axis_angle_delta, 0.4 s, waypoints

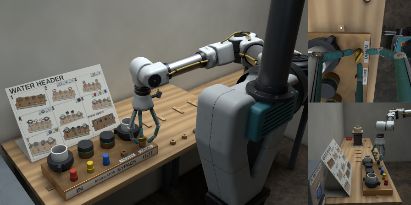R 519 -130 82, 0 0 -100, -88 48 0, 37, tips 0 -25 199, 22 13 199, -22 13 199. Base. Camera -284 510 787, 67 -58 -47, -65 -76 1

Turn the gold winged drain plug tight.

position: 0.0 0.0 0.0; gripper: 2.5; thumb: 0.0 0.7 0.0; index: -0.5 -0.3 0.0; middle: 0.5 -0.3 0.0
base: 0.0 0.0 0.0
